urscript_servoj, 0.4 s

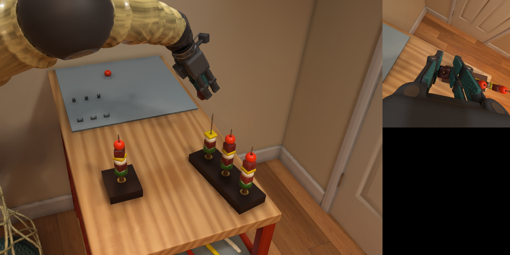R joints 134 42 42 115 83 46 63, 787 -199 232, 52 8 -85, 15 -99 0, 26. Torso joints 631. Base. Camera 305 -1060 803, 37 72 -59, 91 -42 5
servoj([2.3339, 0.7356, 0.7337, 2.0008, 1.4558, 0.8061, 1.0986])
rq_move(197)
set_torso([0.631])
set_base([0.000, 0.000, 0.0000])

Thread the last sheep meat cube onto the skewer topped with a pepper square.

servoj([2.3653, 0.8385, 0.6848, 1.9952, 1.4717, 0.8043, 0.9755])
rq_move(204)
set_base([0.000, 0.000, -0.0002])
